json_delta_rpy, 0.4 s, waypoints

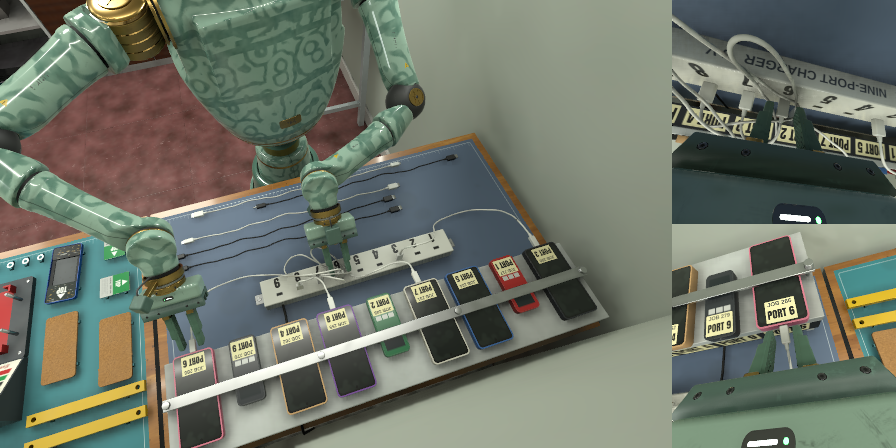R 539 -396 128, 70 -13 -70, -19 -98 0, 25. L 520 -56 60, 69 -13 -71, 18 98 0, 29. Base. Camera 781 -194 832, -42 21 -88, 47 88 -1

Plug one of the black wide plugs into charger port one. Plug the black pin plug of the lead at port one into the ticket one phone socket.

{"right": {"position": {"x": -73.8, "y": 13.6, "z": 31.2}, "rotation": {"roll": 0.1, "pitch": 0.1, "yaw": -14.2}, "grip": 0.25}, "left": {"position": {"x": -57.0, "y": 10.4, "z": 81.0}, "rotation": {"roll": 13.0, "pitch": 11.4, "yaw": -10.6}, "grip": 0.29}}
